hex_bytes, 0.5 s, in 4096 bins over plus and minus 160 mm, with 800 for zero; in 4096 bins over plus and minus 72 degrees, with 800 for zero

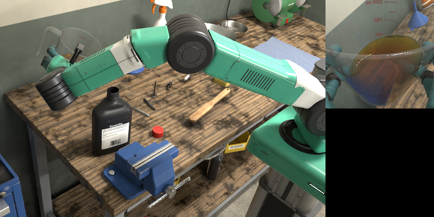R -201 549 886, -9 31 95, 91 42 -5, 111, tips 18 -60 147, 18 66 148, -18 61 147, -18 -57 147. Camera 804, 7 61 79, 99 -12 0

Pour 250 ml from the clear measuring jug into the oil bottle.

74184D67081B85B96D3DD800800800800800800800800800800800800
